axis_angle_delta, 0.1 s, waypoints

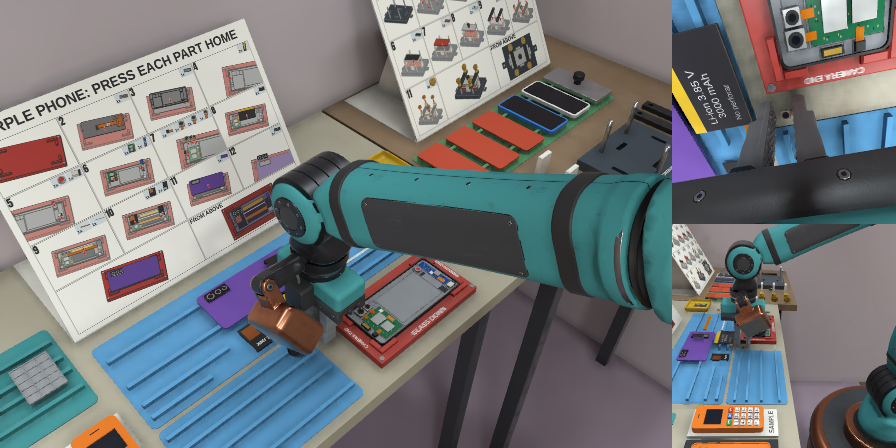R 524 -153 6, 0 0 -100, -94 34 0, 16. Camera 264 336 702, 32 -66 -68, -90 -44 0

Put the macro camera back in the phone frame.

position: 0.0 0.0 0.1; gripper: 1.3
